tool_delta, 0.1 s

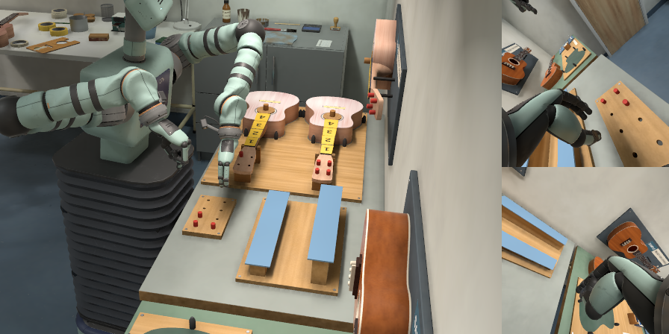R -154 647 1158, 0 100 0, 84 0 -54, 0, tips 17 37 67, 15 39 104, 5 37 62. L -60 826 1403, 1 100 3, 2 -3 100, 30, tips 13 -18 105, 20 -60 106, 6 -60 105. Base. Camera 934, 1 49 87, 100 -2 0

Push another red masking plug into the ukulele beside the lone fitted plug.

R500500500t500500500i500502501m500500500 L543478509502500500501t500500500 B500500500
